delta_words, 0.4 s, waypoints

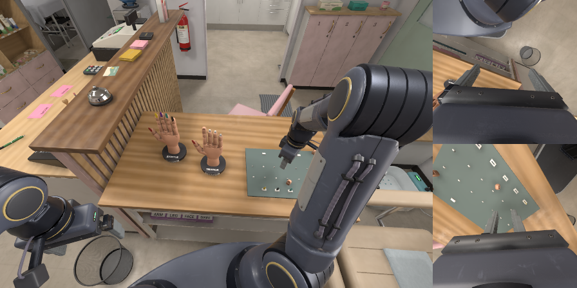R 267 591 412, 0 100 0, -66 0 -75, 29. L -274 446 104, 0 100 0, -96 0 -27, 110. Camera 738, 0 76 65, 100 0 0

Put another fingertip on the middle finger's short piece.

R right 47 down 81 near 14 cw 5 L away 1
